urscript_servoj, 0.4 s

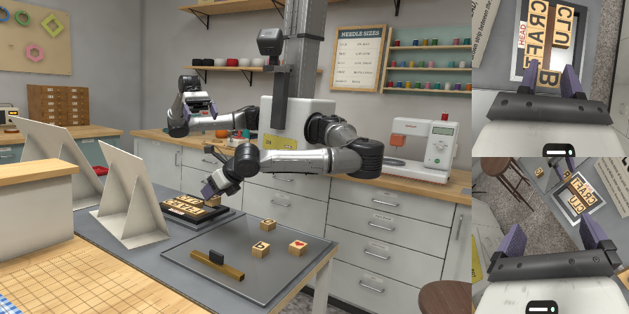R joints 77 32 -48 113 -83 76 2, 471 -36 307, 11 77 -63, 98 -20 -8, 94. L joints 83 54 -88 95 -64 51 -46, 578 212 96, 17 -69 -71, -97 -25 1, 41. Torso joints 273. Base. Camera 1122 1004 409, -61 -77 -20, -79 61 6
servoj([1.3497, 0.5650, -0.8305, 1.9682, -1.4464, 1.3259, 0.0410]) # right
rq_move(0) # right
servoj([1.4440, 0.9464, -1.5368, 1.6618, -1.1099, 0.8960, -0.8054]) # left
rq_move(145) # left
set_torso([0.273])
set_base([0.000, 0.000, 0.0000])

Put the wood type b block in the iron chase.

servoj([1.3493, 0.5647, -0.8306, 1.9689, -1.4471, 1.3251, 0.0418]) # right
servoj([1.4476, 0.8632, -1.5876, 1.7513, -1.2637, 0.7702, -0.5852]) # left
rq_move(174) # left
set_base([0.000, 0.000, 0.0002])
